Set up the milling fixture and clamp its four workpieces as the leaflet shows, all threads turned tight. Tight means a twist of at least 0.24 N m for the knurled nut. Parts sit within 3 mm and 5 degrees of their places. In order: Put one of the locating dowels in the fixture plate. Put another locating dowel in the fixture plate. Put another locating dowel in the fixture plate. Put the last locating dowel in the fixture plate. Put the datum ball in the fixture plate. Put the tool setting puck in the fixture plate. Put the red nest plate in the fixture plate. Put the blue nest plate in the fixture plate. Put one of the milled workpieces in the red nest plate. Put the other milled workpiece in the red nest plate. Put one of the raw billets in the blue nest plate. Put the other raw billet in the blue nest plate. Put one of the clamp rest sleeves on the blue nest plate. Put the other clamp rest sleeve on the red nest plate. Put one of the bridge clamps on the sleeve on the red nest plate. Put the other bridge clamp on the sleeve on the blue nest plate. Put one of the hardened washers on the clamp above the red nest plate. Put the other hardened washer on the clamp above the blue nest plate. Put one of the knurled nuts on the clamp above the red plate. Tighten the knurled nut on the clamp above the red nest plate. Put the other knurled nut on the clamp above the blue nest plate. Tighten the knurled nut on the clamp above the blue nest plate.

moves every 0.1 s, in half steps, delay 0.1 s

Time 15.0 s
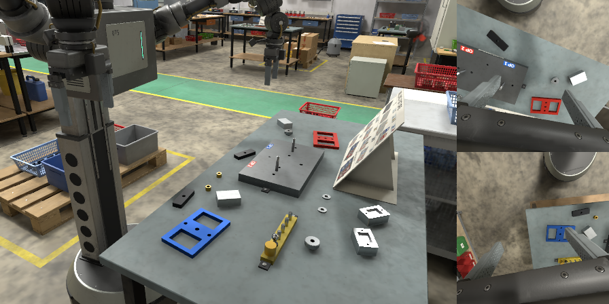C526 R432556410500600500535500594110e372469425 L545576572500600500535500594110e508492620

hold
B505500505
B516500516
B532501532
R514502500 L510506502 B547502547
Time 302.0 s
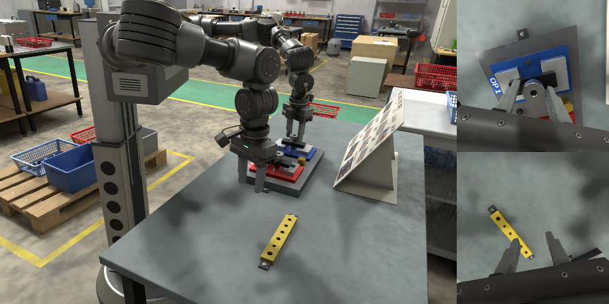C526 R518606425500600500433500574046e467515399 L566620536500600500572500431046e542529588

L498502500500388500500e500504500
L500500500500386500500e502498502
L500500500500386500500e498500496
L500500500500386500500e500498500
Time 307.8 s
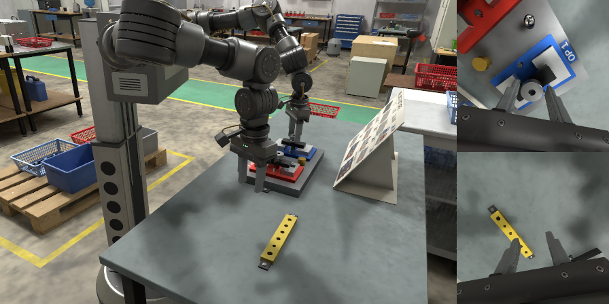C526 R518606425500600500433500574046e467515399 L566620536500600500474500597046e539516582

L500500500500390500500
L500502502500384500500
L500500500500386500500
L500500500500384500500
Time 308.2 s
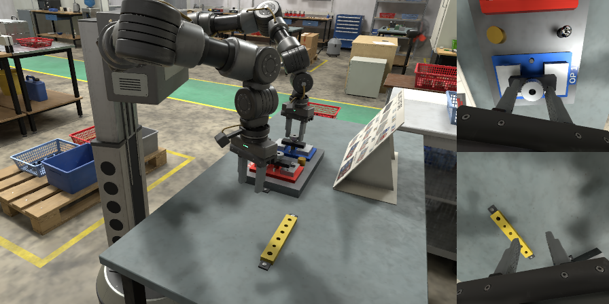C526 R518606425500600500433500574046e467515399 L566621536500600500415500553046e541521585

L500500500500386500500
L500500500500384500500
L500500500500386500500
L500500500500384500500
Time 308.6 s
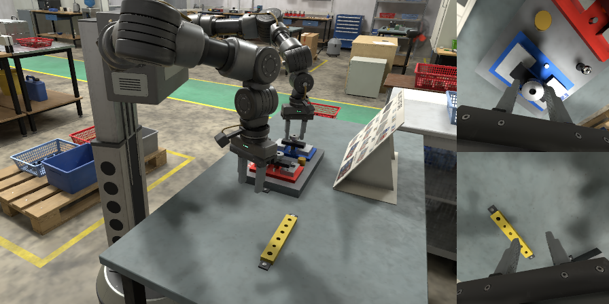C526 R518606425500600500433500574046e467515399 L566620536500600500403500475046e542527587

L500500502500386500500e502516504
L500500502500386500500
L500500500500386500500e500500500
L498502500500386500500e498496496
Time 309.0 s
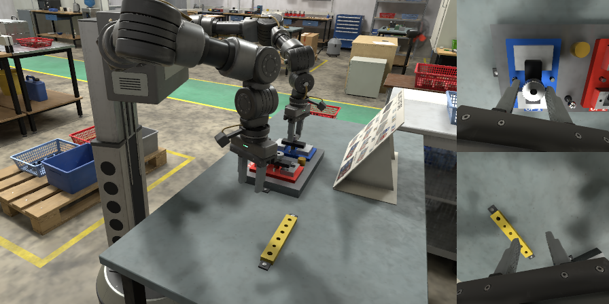C526 R518606425500600500433500574046e467515399 L566620536500600500451500413046e542530588

L498500498500386500500e500496498
L500498500500384500500e500496500
L500500502500384502500
L500500502500386500500e500502500
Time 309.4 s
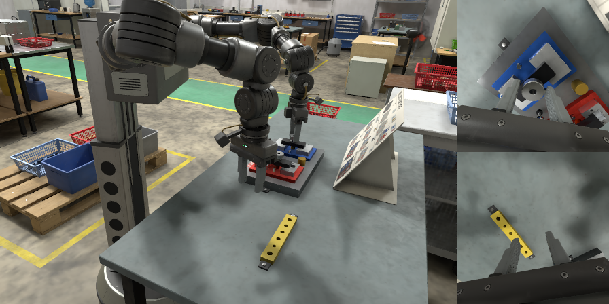C526 R518606425500600500433500574046e467515399 L566621536500600500529500404046e542530588

L500498500500384500500e498496496
L500500500500386500500e498494496
L498500500500384500500e500500500
L500500500500384500500e500500500
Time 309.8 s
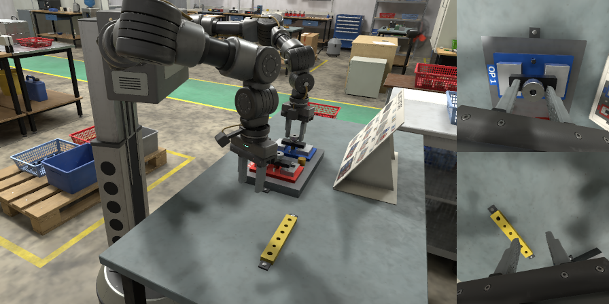C526 R518606425500600500433500574046e467515399 L566621536500600500589500455046e542530588

L500498500500386500500e500502500
L500500502500386500500e500502500
L500500502500384500500e500502500
L500500500500384500500e502498502
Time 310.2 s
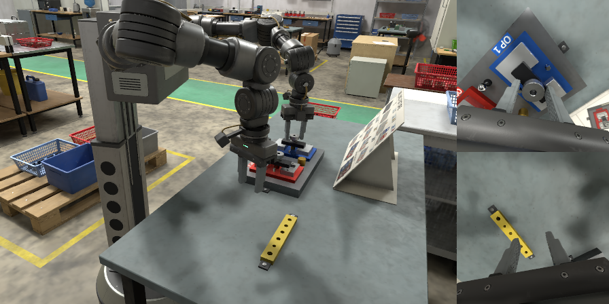C526 R518606425500600500433500574046e467515399 L566621536500600500595500533046e542530587

L500500500500386500500e502498502
L498500500500394500500e500500500
L500498500500430500500
L500500500500470500500
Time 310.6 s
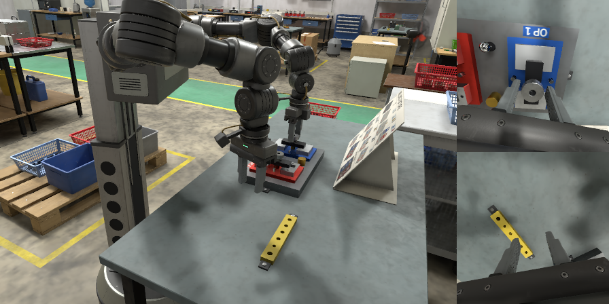C526 R518606425500600500433500574046e467515399 L566621536500600500546500589046e542530587

hold
L500500500498500500460
L500500500498502500460
L500500500500500500460
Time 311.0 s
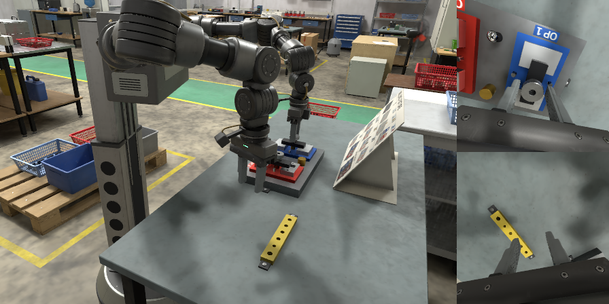C526 R518606425500600500433500574046e467515399 L566621536500600500540500591039e542530588

L500500502502500500465
L500500502500508500500
L500500502500546500500
L500500502500586500500
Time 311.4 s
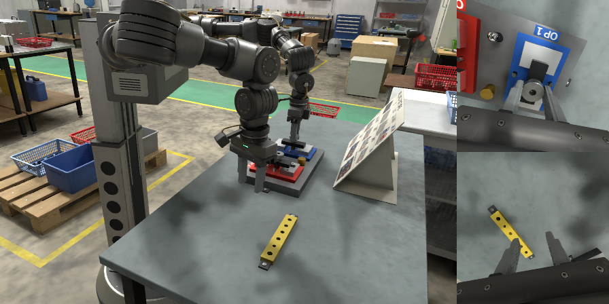C526 R518606425500600500433500574046e467515399 L566621536500600500545500589035e542530588

L500500502500610500500e494468488
L500500502502616500500
L500500502502618500500
L500500502500616500500
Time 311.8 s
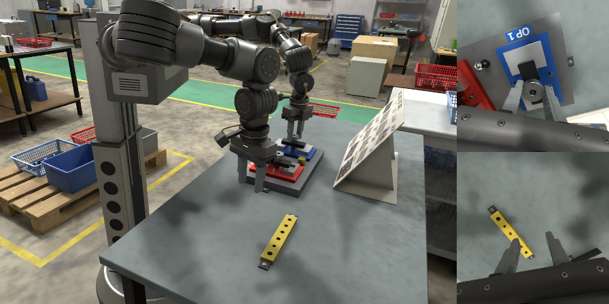C526 R517606425500600500433500574046e467515399 L566621536500600500594500534035e541524586

L500500502500616498500
L498500502500616498500
L498500502500616498500e498490496
L498500502500616498500
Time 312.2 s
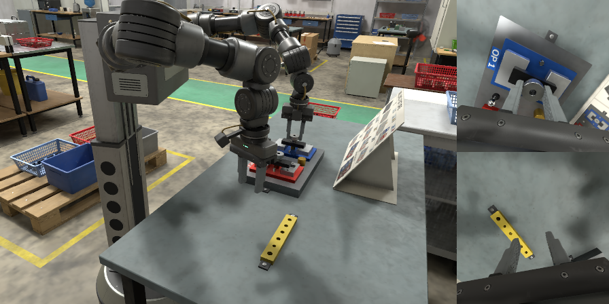C526 R518606425500600500433500574046e467515399 L566621536500600500589500455035e540520584

L498500502500614498500e500500498
L498500502500614498500e500502500
L498500502500616500500e502506504
L498500502500616500500e500500500
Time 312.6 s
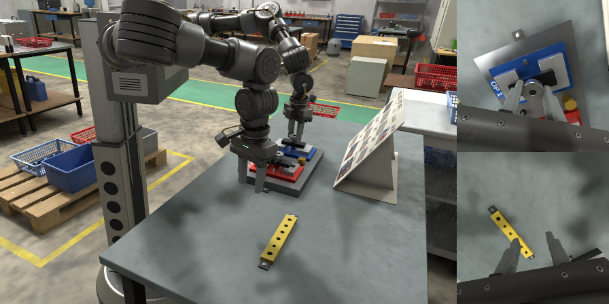C526 R518606425500600500433500574046e467515399 L566621536500600500530500404035e540520584

L498500502500616500500e500498502
L498500502500618500500e500498502
L498500502500618500500e500498502
L498500502500616500500e500500500
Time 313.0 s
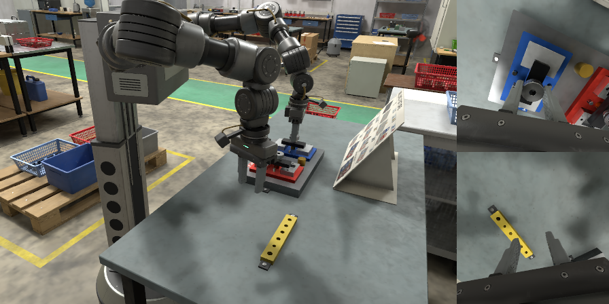C526 R518606425500600500433500574046e467515399 L566621535500600500459500409035e540520583

L498500502500614500500e502504504
L498500502500614500500e502504504
L498500502500616500500e500500500
L498500502500614500500e500500500
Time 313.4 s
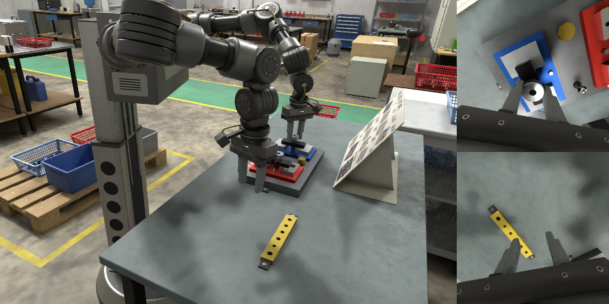C526 R518606425500600500433500574046e467515399 L566621535500600500403500476035e540520584

L498500502500606500500
L498500502500594500500e500498500
L498500502500584500500e502504504
L500500502500576500500
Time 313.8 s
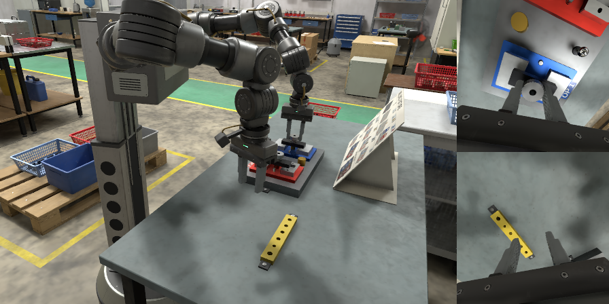C526 R518606425500600500433500574046e467515399 L566621535500600500410500545035e540520584

L498500502500566500500e498496496
L498500502500556500500
L498500502500544500500
L498500502500534500500
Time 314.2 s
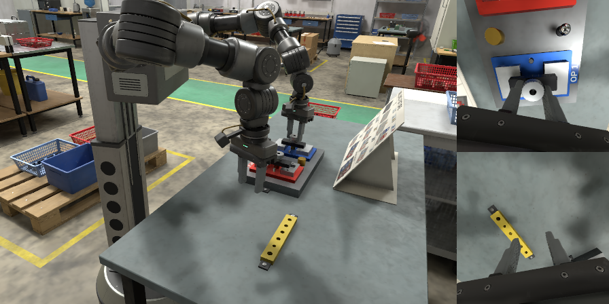C526 R518606425500600500433500574046e467515399 L567621536500600500433500575035e540519583

L498500502500520500500
hold
hold
L498500502500502500511
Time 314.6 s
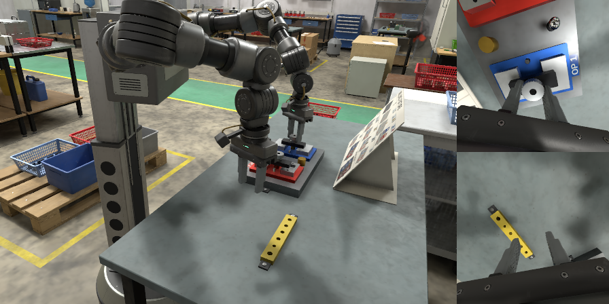C526 R518606425500600500433500574046e467515399 L567621536500600500445500584035e539518583

hold
hold
hold
hold
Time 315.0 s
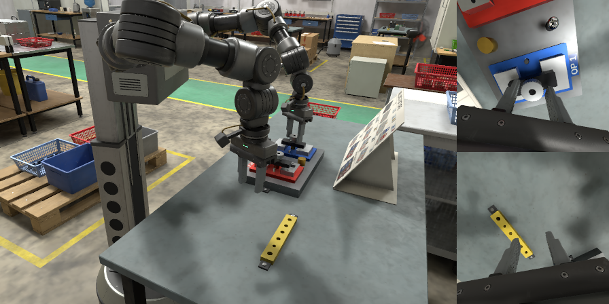C526 R518606425500600500433500574046e467515399 L566621536500600500446500584046e539518583

hold
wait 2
L500498498
hold
hold
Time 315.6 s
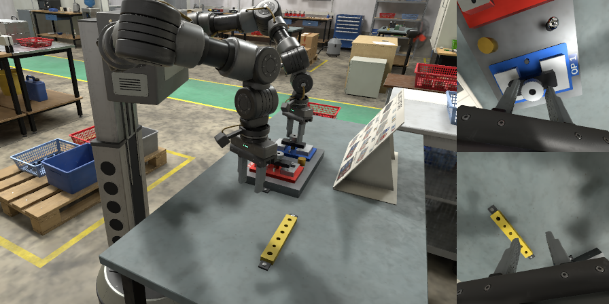C526 R518606425500600500433500574046e467515399 L566621536500600500446500584046e539518583

hold
L500490500
L498476500
L496456500
L490440496500500500534
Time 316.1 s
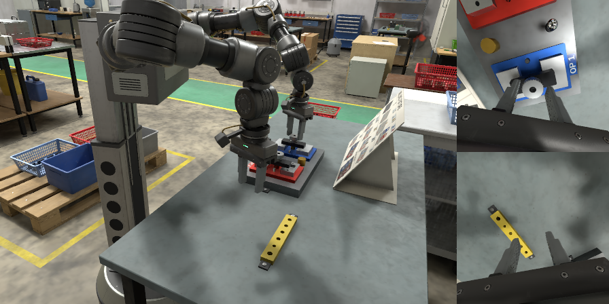C526 R518606425500600500433500574046e467515399 L566616535500600500446500584046e539515583

L474430484
L454426474
L438424466
L432426462
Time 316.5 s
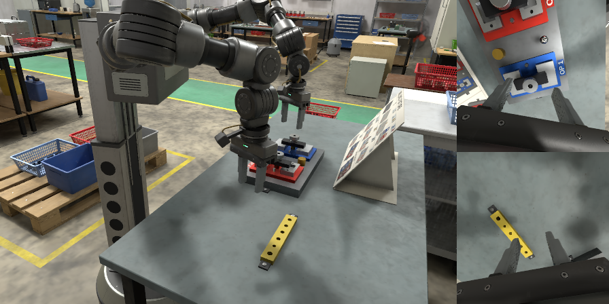C526 R518606425500600500433500574046e467515399 L558602531500600500446500584080e535503583

L432428460
L430428460
L432428460
L434432464
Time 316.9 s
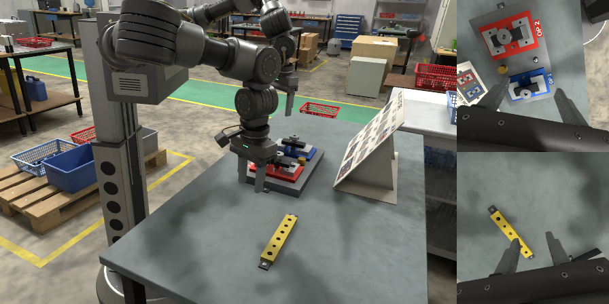C526 R518606425500600500433500574046e467515399 L544587523501600500446501584080e530493580

L444444468
L456454476
L470470484
L482482490
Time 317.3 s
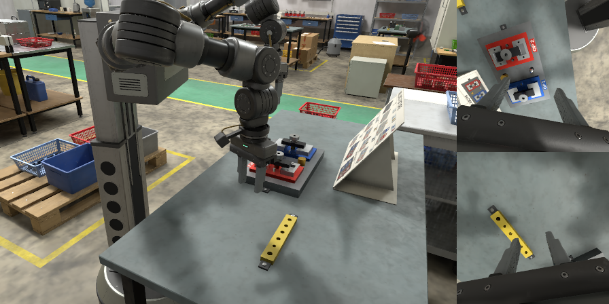C526 R517606425500600500433500574046e467515399 L535577517500600500446500584080e525487577

L492492496
hold
hold
L500500500
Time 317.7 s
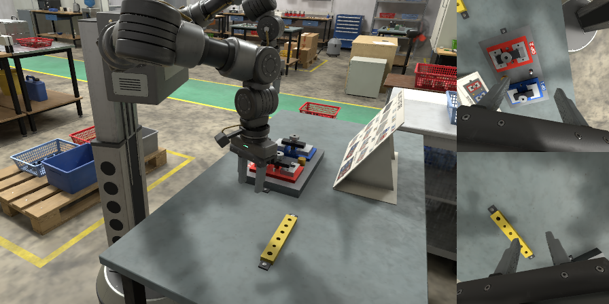C526 R518606425500600500433500574046e467515399 L534576517500600500446500584080e524486576

hold
hold
hold
hold
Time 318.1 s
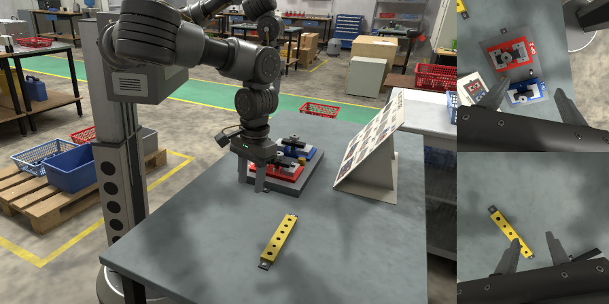C526 R518606425500600500433500574046e467515399 L534576517500600500446500584080e524486576

hold
hold
hold
hold
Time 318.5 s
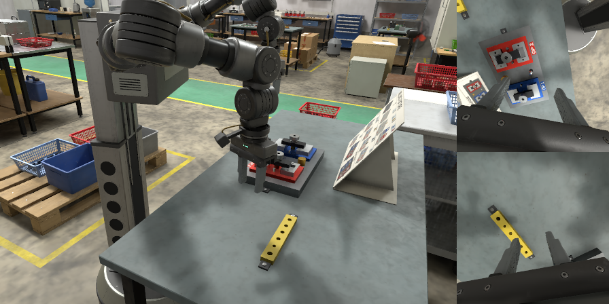C526 R518606425500600500433500574046e467515399 L534576517500600500446500584080e524486576

done
